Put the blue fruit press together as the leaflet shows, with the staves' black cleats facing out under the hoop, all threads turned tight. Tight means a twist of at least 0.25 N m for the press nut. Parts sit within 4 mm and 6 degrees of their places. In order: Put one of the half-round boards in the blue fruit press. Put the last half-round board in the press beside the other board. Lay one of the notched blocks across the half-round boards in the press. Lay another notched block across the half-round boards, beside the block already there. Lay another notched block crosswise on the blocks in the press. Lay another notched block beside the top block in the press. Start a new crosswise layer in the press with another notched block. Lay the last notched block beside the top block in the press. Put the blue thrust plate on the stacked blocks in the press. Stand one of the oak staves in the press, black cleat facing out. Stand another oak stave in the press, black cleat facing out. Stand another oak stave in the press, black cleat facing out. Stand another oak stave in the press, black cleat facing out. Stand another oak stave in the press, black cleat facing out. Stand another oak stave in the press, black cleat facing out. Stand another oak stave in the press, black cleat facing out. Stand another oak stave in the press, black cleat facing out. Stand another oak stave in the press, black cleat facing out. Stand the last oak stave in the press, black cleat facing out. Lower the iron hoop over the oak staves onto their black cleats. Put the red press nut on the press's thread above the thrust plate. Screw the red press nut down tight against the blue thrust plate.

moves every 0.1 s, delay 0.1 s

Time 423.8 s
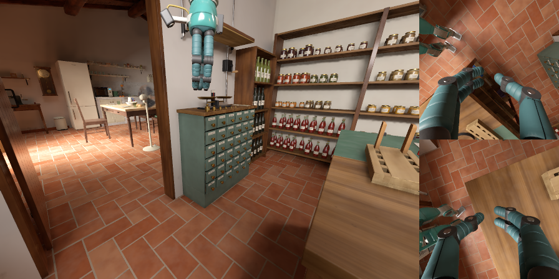C517 R583508283477591534586503551017t500482646i512517647m488517647e626456194 L496494347495600502490497599018t500518646i512483647m488483646e435437309 E524517

hold
hold
hold
hold
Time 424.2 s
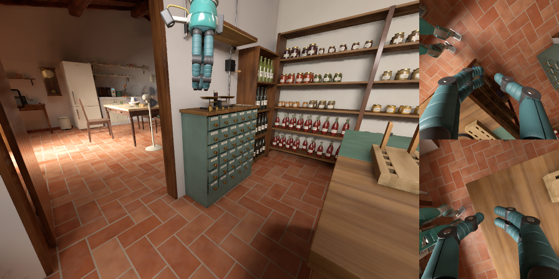C517 R583508283477591534586503551017t500482646i512517647m488517647e625456194 L496495347494600502490497599018t500518646i512483647m488483646e434437309 E524517

hold
hold
hold
hold
B504503501
